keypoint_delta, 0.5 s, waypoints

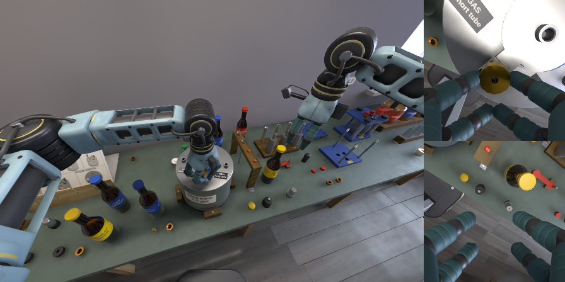R 253 300 312, 0 100 0, 65 0 76, 35, tips 18 -26 131, 19 26 131, -19 26 131, -19 -26 131. L -26 415 260, 0 100 0, 76 0 65, 23, tips 18 20 130, 19 -19 131, -19 -7 127, -19 6 127. Base. Head 0 45. Camera 1370, 0 71 70, 100 0 0

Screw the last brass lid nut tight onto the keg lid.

R500500500502500503496500496i500499499m500500500r500500500 L479500498493500457508500542t500490497i500517494m500503499r500497499
